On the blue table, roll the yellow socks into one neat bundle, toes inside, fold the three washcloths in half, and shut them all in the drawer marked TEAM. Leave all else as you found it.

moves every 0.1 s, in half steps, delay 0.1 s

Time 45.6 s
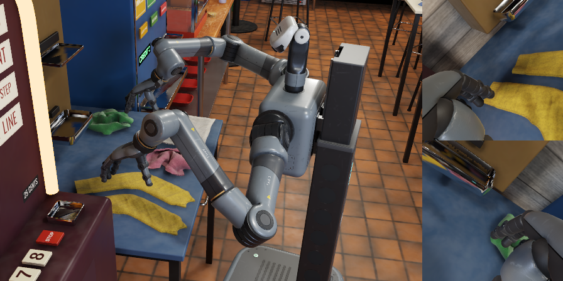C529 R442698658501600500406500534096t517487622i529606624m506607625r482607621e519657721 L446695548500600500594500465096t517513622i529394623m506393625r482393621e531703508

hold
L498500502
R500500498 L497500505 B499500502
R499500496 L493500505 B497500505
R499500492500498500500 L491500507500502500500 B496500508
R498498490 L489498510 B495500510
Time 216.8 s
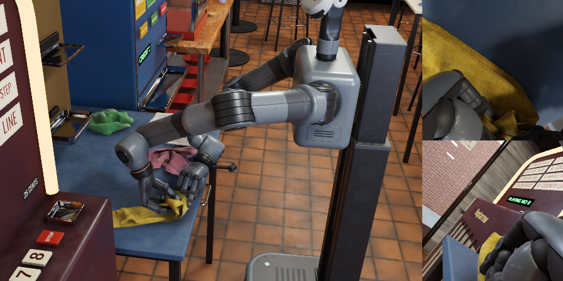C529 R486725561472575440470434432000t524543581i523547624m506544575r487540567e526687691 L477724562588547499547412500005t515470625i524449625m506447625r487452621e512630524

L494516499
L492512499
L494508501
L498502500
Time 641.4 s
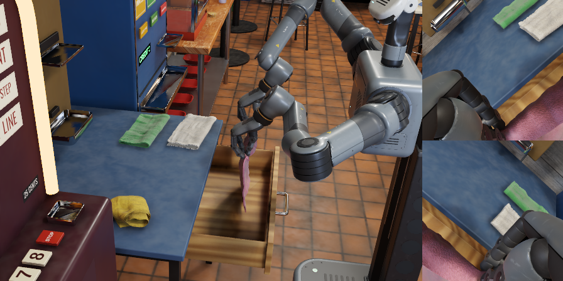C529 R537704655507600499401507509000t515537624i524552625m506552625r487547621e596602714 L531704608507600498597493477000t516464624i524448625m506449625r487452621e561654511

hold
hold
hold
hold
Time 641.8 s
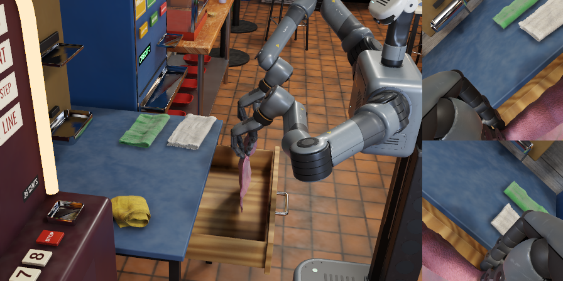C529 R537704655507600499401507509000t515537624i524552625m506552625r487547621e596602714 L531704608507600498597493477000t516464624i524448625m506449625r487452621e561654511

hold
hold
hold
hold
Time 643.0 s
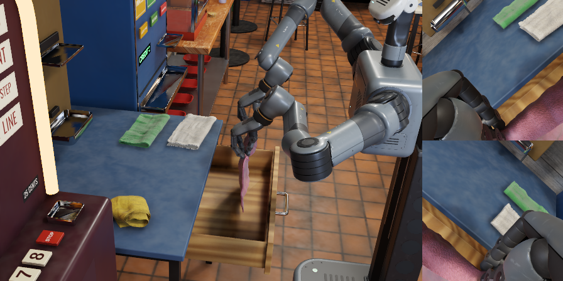C529 R537704655507600499401507509000t515537624i524552625m506552625r487547621e596602714 L531704608507600498597493477000t516464624i524448625m506449625r487452621e561654511

R502500502500500498500 L502500502500500498500
R507500503501500496500 L507500503499500496500
R509502505501500494500 L509500505499500494500
R511504504499500492500 L513502504499500494500
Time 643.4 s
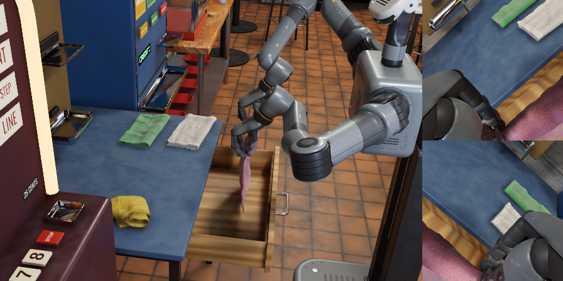C529 R538705655509600500401509509000t515537624i524552625m506552625r487547621e597602715 L532704608509600498597491477000t516464624i524448625m506449625r487452621e560654511

R513504506498500490500 L513504504499500492500
R515506506498500490500e508514515 L515506506498500490500
R515508506498500490500e507518517 L515506506496500490500
R515508506498500490500e504518512 L515506506496500490500
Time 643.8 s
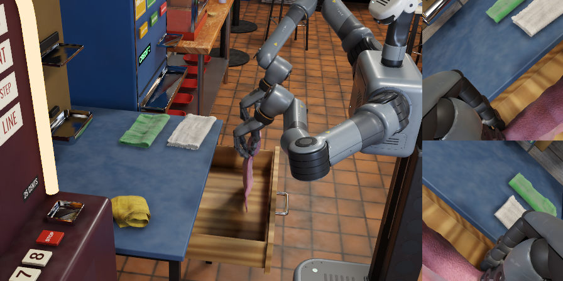C529 R541705656515599499402515509000t515536624i524552625m506552625r487547621e598604716 L535705609514599497596485477000t516464624i524448625m506449625r487452621e559654512

R515508504498500490500 L513508506498500490500
R513508504501500492500 L513510504499500492500
R512510502501500492500 L512510502499500492500
R511510502499500494500 L511510502499500492500
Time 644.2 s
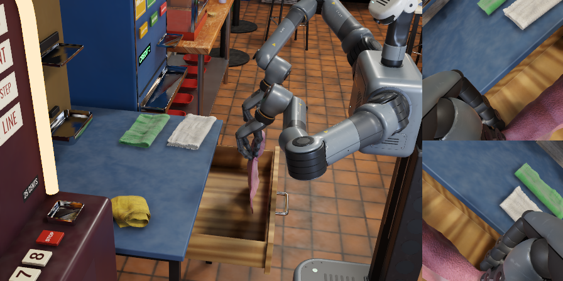C529 R544707657522598498403522509000t515536624i524552625m506552625r487547621e598606718 L538706610521598495595479478000t516464624i524448625m506449625r487452621e558655514

R509508503499500494500 L507508503
R505506503 L504506501499500496500
R498506502 L500506500500500498500
R494506501500498502500 L494506501
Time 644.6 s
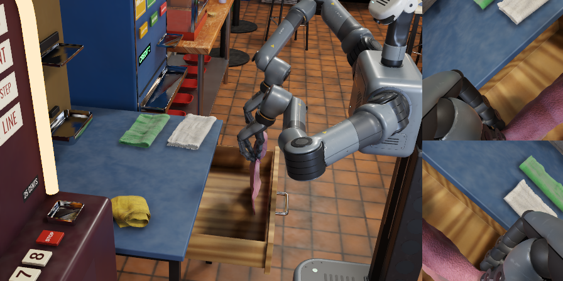C529 R546709657526597498404526509000t515536624i524551625m506552625r487547621e598607719 L540708610525597494594474478000t516464624i524448625m506450625r487452621e558656515

R488508500 L488508502501500504500
R484510501501500504500 L484510503e498498502
R482512501501500506500 L482512501501500504500
R480512503499500506500 L480514501501500506500
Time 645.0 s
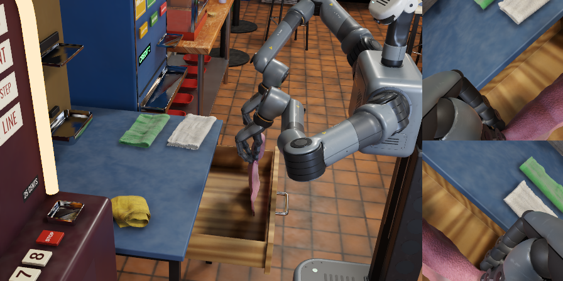C529 R543711658524597498403524508000t515536624i524551625m506552625r487547621e596607718 L538710611524597495594476478000t516464624i524448625m506450625r487452621e558656515

R478514503499500506500 L480514501501500506500
R478514503501500506500 L480514501501500506500
R478514501501500506500 L478516501501500506500
R480514501501500506500 L480516501501500506500
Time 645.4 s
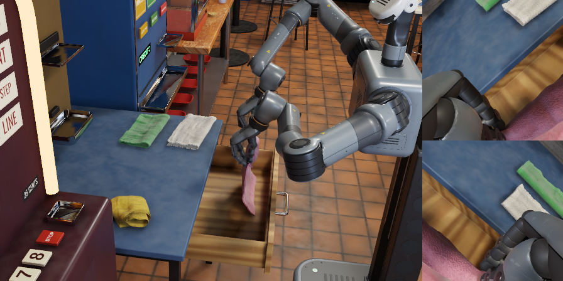C529 R539714658520598498402520508000t515536624i524552625m506552625r487547621e593609717 L533713611520598495595480478000t516464624i524448625m506450625r487452621e558658516

R480514501501500506500 L480516501501500506500
R480516503501500506500 L480514503501500508500
R480516503499500506500 L480516503503500508500
R480516501499500506500 L482516501503500506500
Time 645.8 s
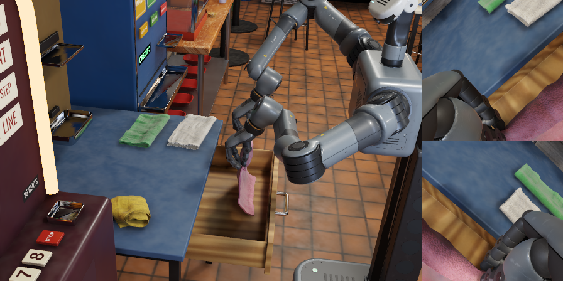C529 R533718659515599499402515508000t515536624i524552625m506552625r487547621e589611715 L528717612514599496596485478000t516464624i524448625m506449625r487452621e558660516

R480516501501500506500 L482518501501500506500
R482516503501500506500 L482518501501500506500
R482518503501500506500 L482518501501500506500
R482518503501500508500 L482518501501500506500
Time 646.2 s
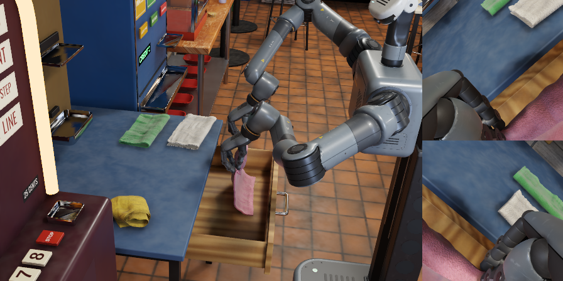C529 R529722659511599499401511508000t515537624i524552625m506552625r487547621e586613713 L523721612510599498597489478000t516464624i524448625m506449625r487452621e558663517

R484518503501500506500 L482518503501502506500
R484518501501500506500 L484520501501500506500
R484520501499500506500 L486520502501500506500
R486522502499500506500 L488522500501500506500e500506502
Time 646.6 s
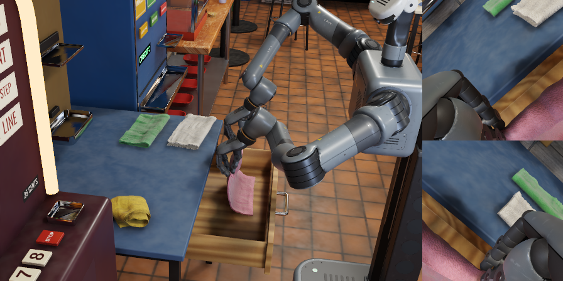C529 R526725660507600500401507508000t515537624i524552625m506552625r487547621e584615712 L520724613507600498597493477000t516464624i524448625m506449625r487452621e558664518

R488520502501500506500e486510490 L488520502503500506500
R490518502501500506500 L490518500503500506500
R492512501 L494514499
R496510501500500502500 L496510501500500502500
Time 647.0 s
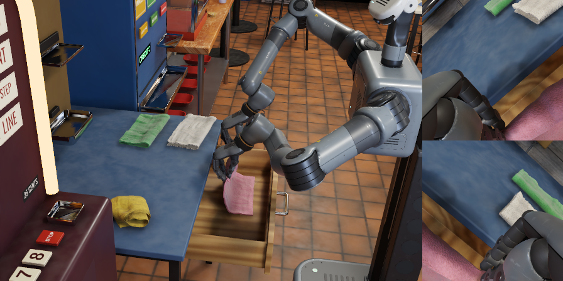C529 R523730660503600500400503508000t515537624i524552625m506552625r487547621e581618711 L517729613503600500597497477000t516464624i524448626m506449625r487452621e558666518

hold
hold
R500500500 L500500500
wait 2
R500504502 L500504500
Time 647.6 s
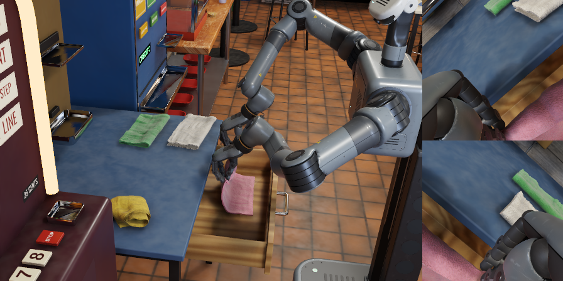C529 R522731660502600500400502508000t515537624i524552625m506552625r487547621e580619711 L516730613502600500597498477000t516464624i524448626m506449625r487452621e559667519

R502510502 L500510500
R502516500 L502516500
R502520500 L504520501
R504522501500500498500 L504522501500500498500
